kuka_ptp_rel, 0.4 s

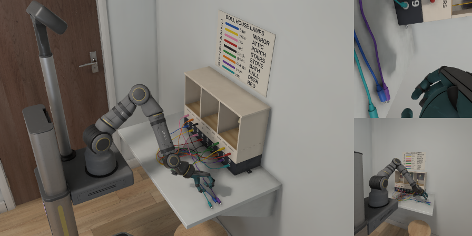R joints -8 48 -50 124 -22 -41 5, 437 -313 68, 11 -60 -79, 99 -3 16, 9, tips 15 24 91, 15 55 92, 5 37 62. Torso joints 558. Base. Camera -234 -1272 1189, 40 74 -54, 88 -47 0

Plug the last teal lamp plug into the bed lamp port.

PTP_REL {A1 2.35, A2 6.06, A3 1.92, A4 -4.17, A5 6.87, A6 0.85, A7 1.26}
GRIP(9.1)
SET_torso({t1 1.2})
